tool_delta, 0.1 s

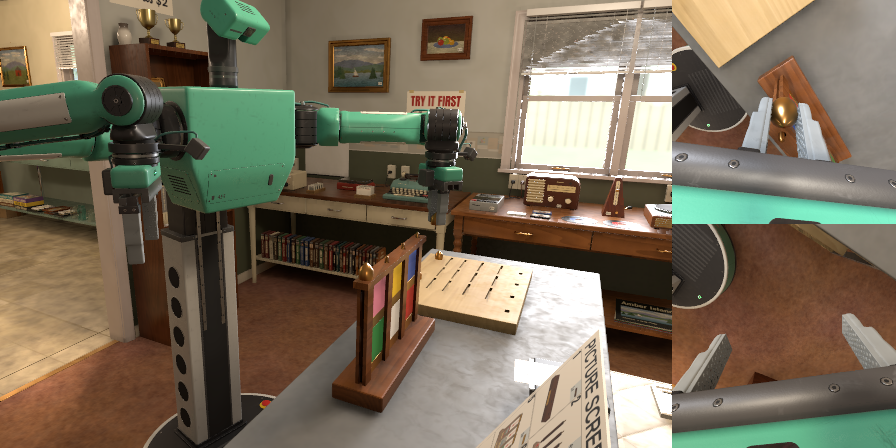R -289 207 672, 0 100 0, 20 0 -98, 110. L 234 251 1030, 0 100 0, 35 0 -94, 24. Base. Camera 527, 0 25 97, 100 -1 0

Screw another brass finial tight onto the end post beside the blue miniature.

R500500500 L483500495500500481476 B500500500
